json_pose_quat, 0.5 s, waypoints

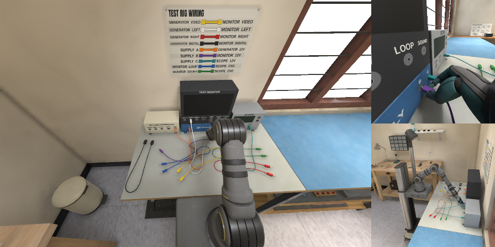R 617 -125 50, 72 2 -70, 3 -100 0, 0, tips 11 32 104, 14 50 105, 6 37 53. Base. Head -3 45. Camera 21 154 718, 71 -4 -71, -5 -100 0
{"arm": {"position": [0.617, -0.125, 0.050], "rotation": [0.007, -0.921, -0.013, -0.389], "gripper": 0.000, "thumb": [0.011, 0.032, 0.104], "index": [0.014, 0.050, 0.105], "middle": [0.006, 0.037, 0.053]}, "base": [0.000, 0.000, 0.000], "head": [-0.053, 0.784]}

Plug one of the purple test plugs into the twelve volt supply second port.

{"arm": {"position": [0.626, -0.124, 0.050], "rotation": [0.008, -0.921, -0.015, -0.389], "thumb": [0.020, 0.066, 0.084], "index": [0.021, 0.017, 0.083], "middle": [0.006, 0.037, 0.052]}, "head": [-0.055, 0.784]}
